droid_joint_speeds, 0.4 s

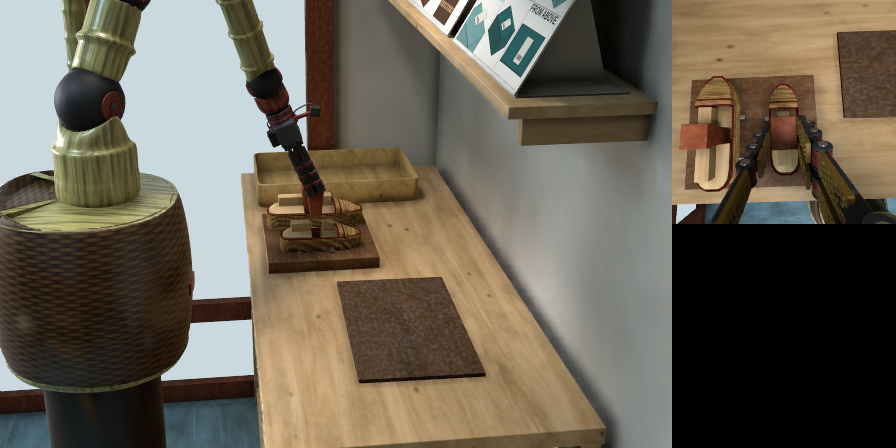R joints -56 28 29 98 -63 19 -71, 442 454 198, 39 5 -92, 10 -99 -1, 31. Torso joints 417. Camera 461 -1764 1006, 2 92 -38, 100 -2 0

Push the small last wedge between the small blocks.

[-0.02, 0.03, 0.16, -0.13, -0.19, 0.01, 0.24, 0.85, 0.000]
